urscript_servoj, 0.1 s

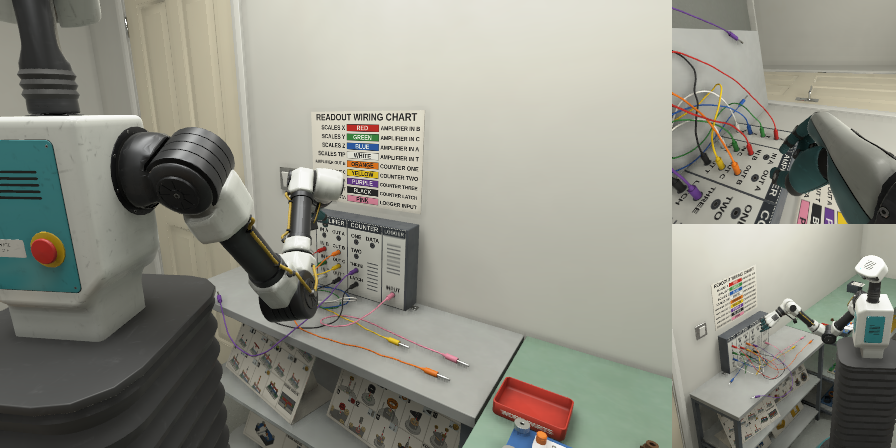R joints 27 15 108 36 -79 -76, 598 -255 271, 69 -24 -68, 32 95 -1, 12, tips 15 28 125, 15 66 126, 7 44 74, -10 40 66, -21 39 59. Torso joints 421. Base. Camera -527 -467 595, 95 14 -28, 14 -99 -2
servoj([0.4705, 0.2605, 1.8854, 0.6257, -1.3848, -1.3290])
rq_move(223)
set_thumb([0.015, 0.028, 0.125])
set_index([0.015, 0.066, 0.126])
set_middle([0.007, 0.044, 0.074])
set_ring([-0.010, 0.040, 0.066])
set_little([-0.021, 0.039, 0.059])
set_torso([0.421])
set_base([0.000, 0.000, 0.0000])

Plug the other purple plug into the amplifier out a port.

servoj([0.4739, 0.2455, 1.8875, 0.6108, -1.3931, -1.3323])
rq_move(224)
set_little([-0.022, 0.040, 0.059])
set_base([0.000, 0.008, 0.0000])
